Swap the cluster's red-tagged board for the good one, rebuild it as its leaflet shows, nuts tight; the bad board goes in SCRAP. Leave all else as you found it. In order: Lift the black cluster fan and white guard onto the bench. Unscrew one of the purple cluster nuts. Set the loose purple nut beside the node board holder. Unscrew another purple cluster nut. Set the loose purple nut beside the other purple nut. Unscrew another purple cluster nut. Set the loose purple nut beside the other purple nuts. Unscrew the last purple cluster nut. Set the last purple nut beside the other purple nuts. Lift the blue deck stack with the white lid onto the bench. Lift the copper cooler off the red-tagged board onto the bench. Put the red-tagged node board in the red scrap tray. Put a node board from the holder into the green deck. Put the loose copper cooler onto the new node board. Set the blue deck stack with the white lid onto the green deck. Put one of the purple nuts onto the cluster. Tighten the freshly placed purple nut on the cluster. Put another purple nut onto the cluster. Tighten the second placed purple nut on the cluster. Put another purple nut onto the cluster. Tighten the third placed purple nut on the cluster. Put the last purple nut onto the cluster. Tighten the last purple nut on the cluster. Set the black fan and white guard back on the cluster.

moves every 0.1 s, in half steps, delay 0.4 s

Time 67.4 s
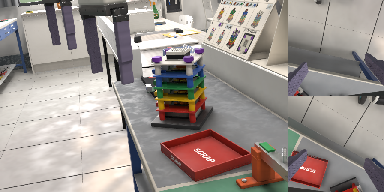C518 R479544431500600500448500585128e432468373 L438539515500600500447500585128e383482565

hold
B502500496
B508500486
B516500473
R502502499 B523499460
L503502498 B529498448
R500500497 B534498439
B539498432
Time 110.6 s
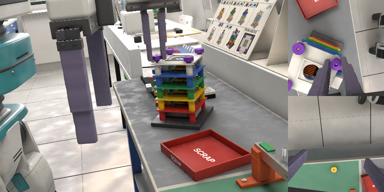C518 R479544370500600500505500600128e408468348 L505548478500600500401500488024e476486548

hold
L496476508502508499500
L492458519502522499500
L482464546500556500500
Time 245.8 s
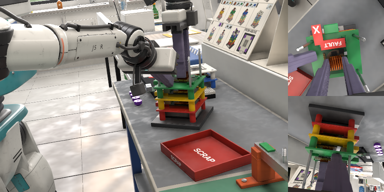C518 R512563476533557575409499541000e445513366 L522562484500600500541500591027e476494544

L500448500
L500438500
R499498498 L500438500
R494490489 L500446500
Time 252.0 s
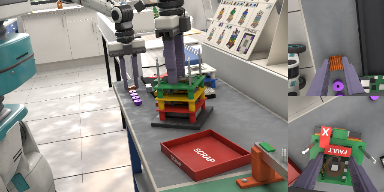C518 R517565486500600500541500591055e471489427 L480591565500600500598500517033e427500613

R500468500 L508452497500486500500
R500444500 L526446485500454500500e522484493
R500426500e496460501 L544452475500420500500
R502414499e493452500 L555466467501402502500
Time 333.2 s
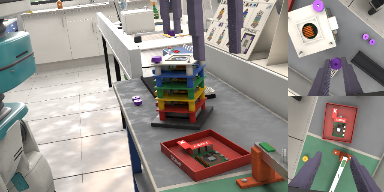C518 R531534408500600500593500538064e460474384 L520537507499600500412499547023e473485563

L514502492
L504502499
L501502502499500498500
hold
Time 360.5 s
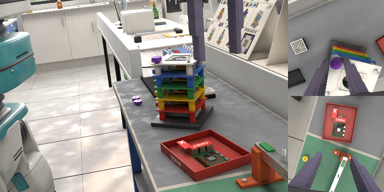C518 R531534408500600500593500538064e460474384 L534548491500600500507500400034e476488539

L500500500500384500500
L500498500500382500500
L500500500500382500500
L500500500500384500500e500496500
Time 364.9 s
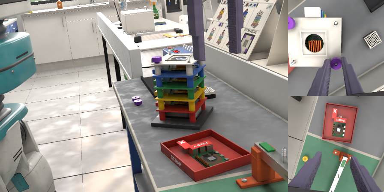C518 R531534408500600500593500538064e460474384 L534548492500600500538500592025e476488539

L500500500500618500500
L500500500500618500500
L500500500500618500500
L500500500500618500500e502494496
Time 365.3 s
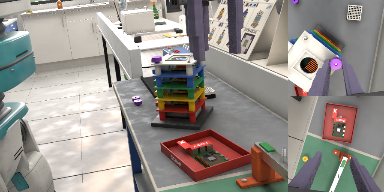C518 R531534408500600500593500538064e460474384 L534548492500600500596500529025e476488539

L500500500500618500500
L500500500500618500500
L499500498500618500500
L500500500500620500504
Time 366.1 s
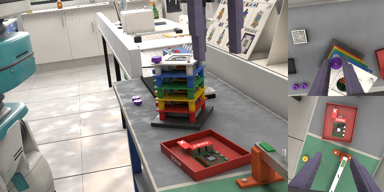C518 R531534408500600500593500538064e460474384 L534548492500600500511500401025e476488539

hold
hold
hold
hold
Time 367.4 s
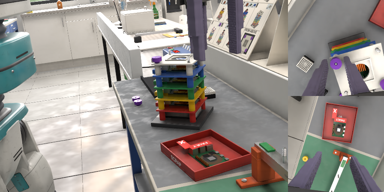C518 R531534408500600500593500538064e460474384 L534548492500600500445500416036e476487539

L418488571500414500500e478498621
L409498575500404503500e469506618
L408516574500398503500e461514609
L414536569500396503500e457522597
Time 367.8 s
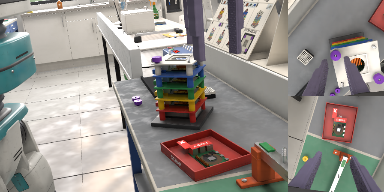C518 R531534408500600500593500538064e460474384 L530541494501600500458500409036e476485546

L422562563500396503500e457532582
L432582556500398503500e457534572
L438596551500400503500
L441596549500400503500
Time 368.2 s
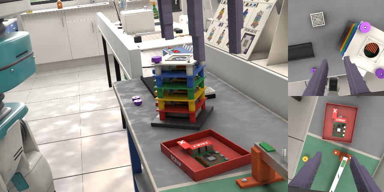C518 R531534408500600500593500538064e460474384 L512540510502600500526499403036e470486572

L443592545500406503500
L448582541500416503500
L463562530498436501500
L476540521500458500500
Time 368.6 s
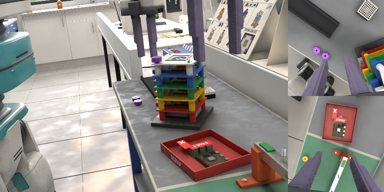C518 R531534408500600500593500538064e460474384 L497557523501600500586499449036e460493589

L487520510501480502500
hold
hold
L500498500500500500500
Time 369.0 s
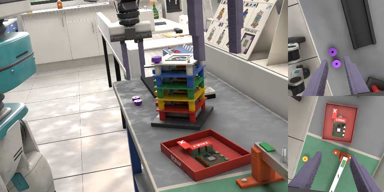C518 R531534408500600500593500538064e460474384 L487574532500600500600500508036e451501598

hold
L500502500
L500512500
L498524501
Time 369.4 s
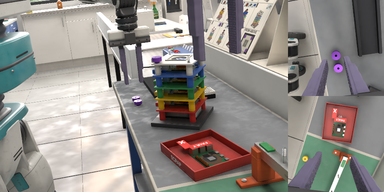C518 R531534408500600500593500538064e460474384 L485577533500600500599500517036e450502599

L501536502
L500544500e500510497
L500544500
L500540500
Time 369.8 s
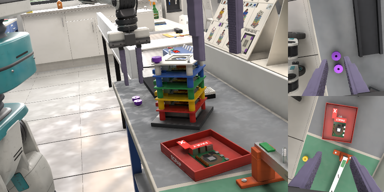C518 R531534408500600500593500538064e460474384 L485579533500600500598500517036e450502599

L500534500
L500522500
L500510500
hold
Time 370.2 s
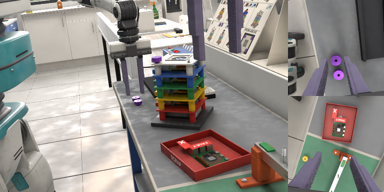C518 R531534408500600500593500538064e460474384 L485588533500600500599500517036e450505598

L500500500
hold
L500500500500500500464
hold
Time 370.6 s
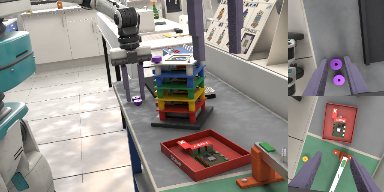C518 R531534408500600500593500538064e460474384 L485592533500600500599500517036e450507597

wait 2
L500496500500498500500
L502474499500492500500
L506446495500482500500
L516426485500450500500
L522418476500418500500
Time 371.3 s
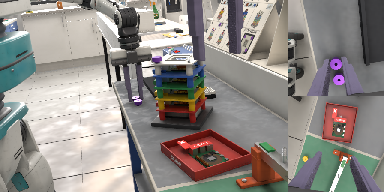C518 R531534408500600500593500538064e460474384 L485592533500600500599500517025e450507597

L527420470500400500500e530474477
L530424470500394500500e532472473
L530426470500392503500e533478468
L532428469498392501500e532478466
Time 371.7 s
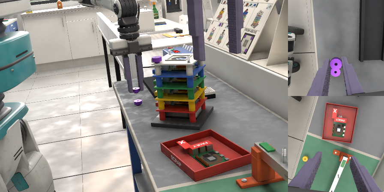C518 R531534408500600500593500538064e460474384 L487582532500600500593500536025e451504597

L532428469500392500500e530470467
L532428469500390500500
L532428469500390500500
L532432469500392500500
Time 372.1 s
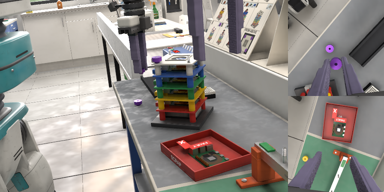C518 R531534408500600500593500538064e460474384 L493564525500600500541500591025e457499591

L534442465500392500500
L537456462502390499500e525474454
L542474459500390497500e523474453
L542488456499394498500
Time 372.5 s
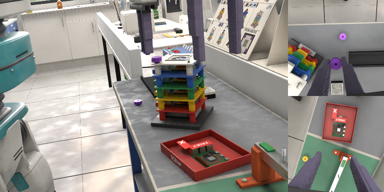C518 R531534408500600500593500538064e460474384 L500548518499600500461500592025e464493583

L538498461499412498500
L532504469500434497500
L518506484500462497500
hold
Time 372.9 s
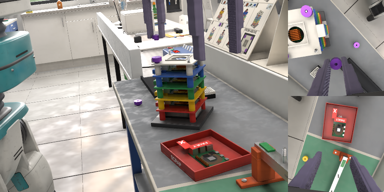C518 R531534408500600500593500538064e460474384 L508539510499600500406499533025e470487572

hold
L500500500
L500502497
L502510489498496501500
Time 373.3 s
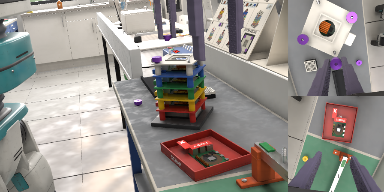C518 R531534408500600500593500538064e460474384 L514539503500600500401500483025e473486564

L502520483498494501500
L502526486500496500500
L501526492
L499522496500498500500
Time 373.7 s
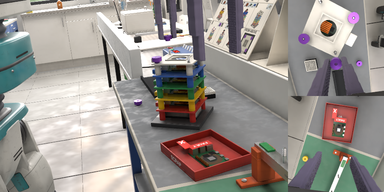C518 R531534408500600500593500538064e460474384 L514539503500600500402500483025e473486564

L502516499
L500514500
L500514500
L500510500
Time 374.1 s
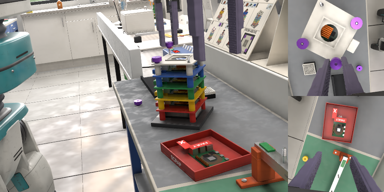C518 R531534408500600500593500538064e460474384 L515544500500600500402500479025e474489562

hold
hold
L500500500
hold
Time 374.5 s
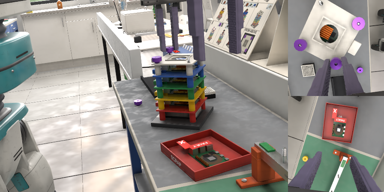C518 R531534408500600500593500538064e460474384 L515547500500600500402500479025e473491562

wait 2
L500502500500550500505
L500502500500600500500
L500502500500616500500
L500504500500618500500e502498499
L500504500500618500500
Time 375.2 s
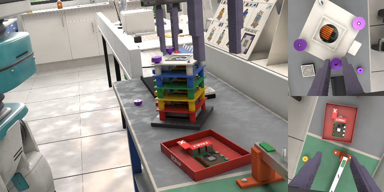C518 R531534408500600500593500538064e460474384 L515547500500600500401500483025e474491562

L500504500500618500500
L500504500500618500500e502498499
L500504500500618500500
L500504500500618500500
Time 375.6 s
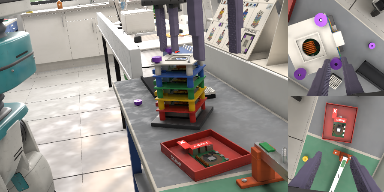C518 R531534408500600500593500538064e460474384 L515547500500600500424500565025e474491562

L500504500500618500500
Re498500501 L500504500500620500500e500496500
L500504500500620500500
L500504500500618500500
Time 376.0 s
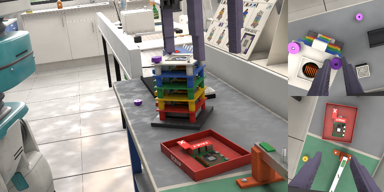C518 R531534408500600500593500538064e460474384 L515547500500600500502500600025e474491562

L500504500500618500500
L500504500500618500500e500498500
L500504500500618500500
L500504500500618500500
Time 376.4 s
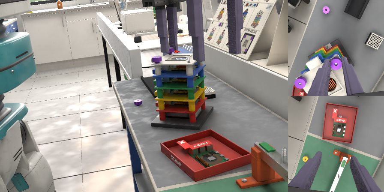C518 R531534408500600500593500538064e460474384 L515548500500600500580500560025e473490562

L500504500500618500500
Re501500502 L500504500500618500500e498496501
L500504500500618500500
L500504500500618500500
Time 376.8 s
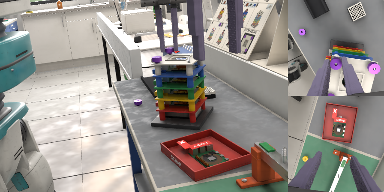C518 R531534408500600500593500538064e460473384 L515548500500600500597500476025e473490562

L500504500500620500500
L502504499500620500500e498496501
L502504499500618500500
L500504500500618500500
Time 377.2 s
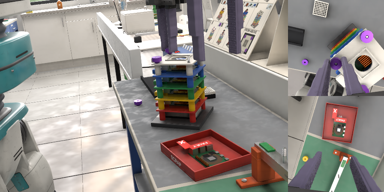C518 R531534408500600500593500538064e460473384 L515548500500600500542500409025e473490562

L500504500500610500500
L500504500500568500500
L502504499500524500500
hold
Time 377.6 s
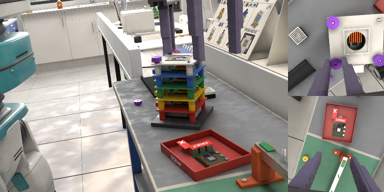C518 R531534408500600500593500538064e460473384 L515548500500600500456500410025e473490562

hold
L500500500500500500500
hold
hold
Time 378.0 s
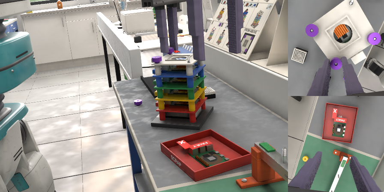C518 R531534408500600500593500538064e460473384 L515548500500600500423500436025e473490562

hold
L500500500500500500515
L500500500500500500508
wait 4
L500500500500496500500
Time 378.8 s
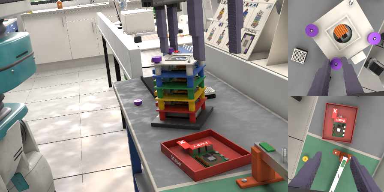C518 R531534408500600500593500538064e460473384 L515548500500600500423500437025e473490563

L502502499500460500500
L502504499500414500500
L500502500500388500500
L500500500500382500500e500500503
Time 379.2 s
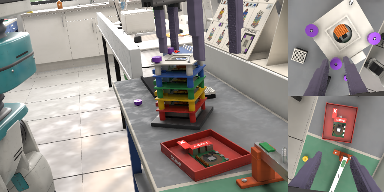C518 R531534408500600500593500538064e460473384 L515548500500600500423500436033e473490563

L500500500500382500500
L500500500500384500500
L500500500500384500500e501500502
L500500500500384500500
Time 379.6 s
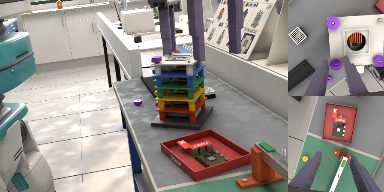C518 R531534408500600500593500538064e460473384 L515548500500600500477500403033e474491562

L500500500500382500500
L500500500500382500500e502498499
L500500500500384500500
L500500500500384500500
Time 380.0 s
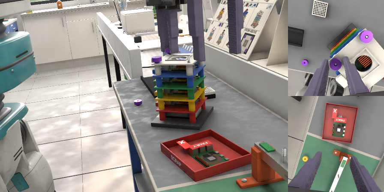C518 R531534408500600500593500538064e460473384 L515548500500600500561500420033e474491562

L498500501500382500500e501498502
L500500500500382500500
L500500500500384500500
L500502500498384501500
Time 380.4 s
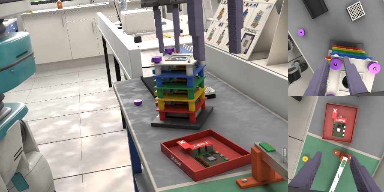C518 R531534408500600500593500538064e460473384 L515548500500600500600500496033e474491562

L500500500498382501500e502498499
L500500500500382500500
L499500498500384500500
L499500498500384500500
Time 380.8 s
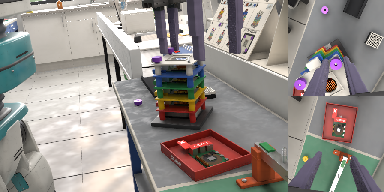C518 R531534408500600500593500538064e460473384 L515548500501600500566499575033e474492562

L500500500500382500500
L500500500498382501500e502498499
L500500500498384501500
L500500500500386500500
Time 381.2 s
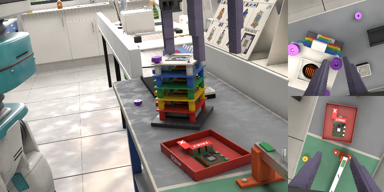C518 R531534408500600500593500538064e460474384 L515548500500600500484500599033e474492562

L500500500500422500500
L500500500500470500500
hold
hold
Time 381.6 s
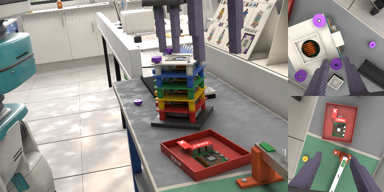C518 R531534408500600500593500538064e460474384 L515548500500600500414500550033e474493562

L500500500500500500488
hold
hold
hold
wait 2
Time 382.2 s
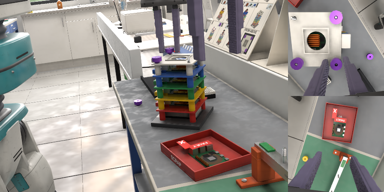C518 R531534408500600500593500538064e460474384 L515548500500600500404500528033e474493562

L500500500500520500496
L500500500500564500500
L500500500500600500500e498494504
L500500500500614500500
L500500500500618500500
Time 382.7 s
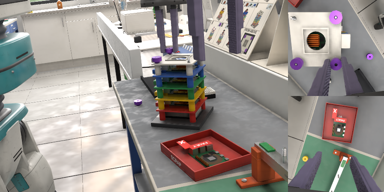C518 R531534408500600500593500538064e460474384 L515548500500600500404500528024e474494562

L500500500500618500500
L502500499500616500500e498494504
L502500499500616500500
L502500499500618500500
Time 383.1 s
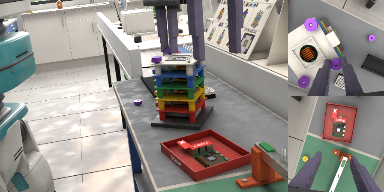C518 R531534408500600500593500538064e460473384 L514548500500600500440500580024e474493562

L502500499500618500500
L502500499500618500500e500494503
L502500499500616500500
L502500499500616500500
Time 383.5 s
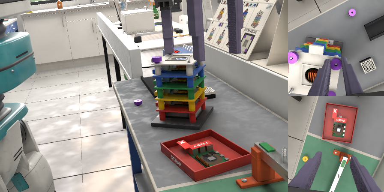C518 R531534408500600500593500538064e460473384 L514548500500600500524500597024e474492562

L502498499499618498500
L500498497499618498500e500496503
L500498497500618500500
L500498497500618500500
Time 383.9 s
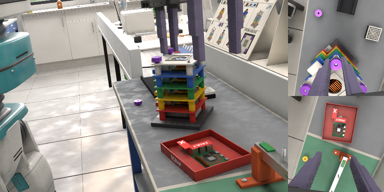C518 R531534408500600500593500538064e460474384 L515548500500600501590500543024e474492562

L499498498500616500500
L499498498498616501500e501496502
L499498498498618501500
L499498498500618500500
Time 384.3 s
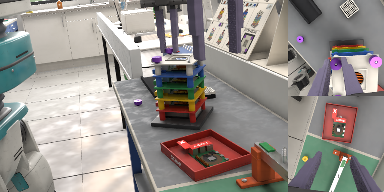C518 R531534408500600500593500538064e460473384 L515548500500600500590500457024e474491562

L499498498500618500500e501496502
L499498498500616500500
L500498500500616500500
L500498500500600500500
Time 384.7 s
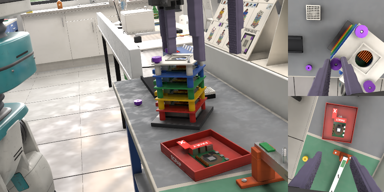C518 R531534408500600500593500538064e460473384 L515548500500600500524500403024e474491562

L500498500500554500500
L500498500500516500500
hold
hold
